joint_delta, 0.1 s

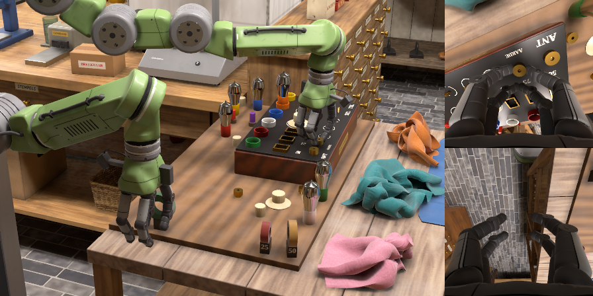R joints -2 -16 94 36 117 151 30, 503 -179 152, 0 0 -100, 0 100 0, 40, tips 18 -28 146, 18 28 146, -18 28 146, -18 -28 146. L joints 21 54 25 13 36 -117 87, 641 422 104, -7 3 -100, -36 -93 0, 15, tips 18 16 146, 18 -15 146, -18 -4 146, -18 6 146. Torso joints 739. Base. Camera 1036 -1121 821, -34 84 -43, 93 38 0

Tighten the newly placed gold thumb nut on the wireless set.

R500501499500500500500501t500500500i500500500m500500500r500500500 L500500465553491497220485t500487495i500520491m500522488r500479489
